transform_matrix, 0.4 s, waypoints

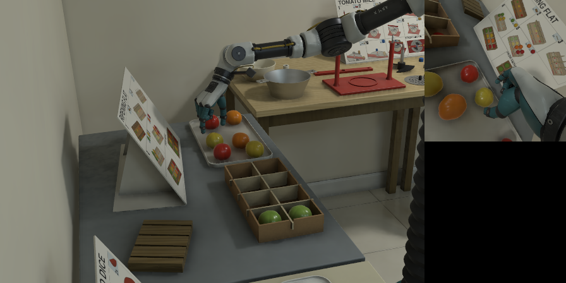R 442 -656 79, 0 0 -100, 100 2 0, 46, tips 15 5 125, 15 88 125, 6 43 74, -10 40 66, -22 39 59. Base. Camera 1482 531 749, -60 -69 -42, -74 67 -5
matrix: -0.016 1.000 0.004 0.442 1.000 0.016 0.000 -0.656 -0.001 0.004 -1.000 0.079; gripper: 0.046; thumb: 0.015 0.005 0.125; index: 0.015 0.088 0.125; middle: 0.006 0.043 0.074; ring: -0.010 0.040 0.066; little: -0.022 0.039 0.059
base: 0.000 0.000 0.000

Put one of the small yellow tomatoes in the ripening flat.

matrix: -0.015 1.000 0.003 0.442 1.000 0.015 0.000 -0.655 0.000 0.003 -1.000 0.073; gripper: 0.044; thumb: 0.015 0.006 0.125; index: 0.015 0.085 0.125; middle: 0.006 0.044 0.074; ring: -0.010 0.041 0.066; little: -0.021 0.039 0.059
